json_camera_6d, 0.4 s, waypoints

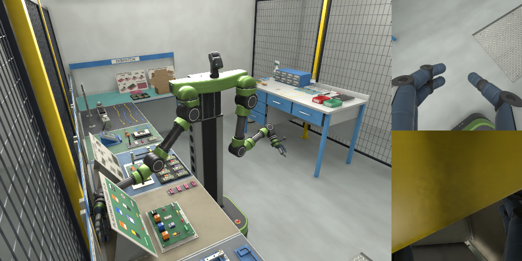R -441 490 1163, 30 77 -56, -4 60 80, 126, tips 0 -75 146, 12 74 147, -12 74 147. L 711 184 1990, 64 73 26, -21 49 -85, 35, tips 0 26 146, 12 -25 147, -12 -25 146. Base. Camera 1866, -5 -90 -43
{"right": {"position": [-0.441, 0.490, 1.163], "rotation": [-0.955, 0.213, -0.209, -0.042, 0.597, 0.801], "gripper": 0.126, "thumb": [0.000, -0.075, 0.146], "index": [0.012, 0.074, 0.147], "middle": [-0.012, 0.074, 0.147]}, "left": {"position": [0.711, 0.184, 1.990], "rotation": [0.741, -0.486, -0.464, -0.212, 0.487, -0.848], "gripper": 0.035, "thumb": [0.000, 0.026, 0.146], "index": [0.012, -0.025, 0.147], "middle": [-0.012, -0.025, 0.146]}, "base": [0.000, 0.000, 0.000]}

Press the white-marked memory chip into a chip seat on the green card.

{"right": {"position": [-0.445, 0.489, 1.168], "rotation": [-0.959, 0.202, -0.200, -0.050, 0.571, 0.819], "gripper": 0.126, "thumb": [0.000, -0.075, 0.146], "index": [0.012, 0.074, 0.147], "middle": [-0.012, 0.074, 0.147]}, "left": {"position": [0.711, 0.184, 1.990], "rotation": [0.741, -0.486, -0.464, -0.212, 0.487, -0.848], "gripper": 0.035, "thumb": [0.000, 0.026, 0.145], "index": [0.012, -0.026, 0.146], "middle": [-0.012, -0.025, 0.146]}, "base": [0.000, 0.000, 0.000]}
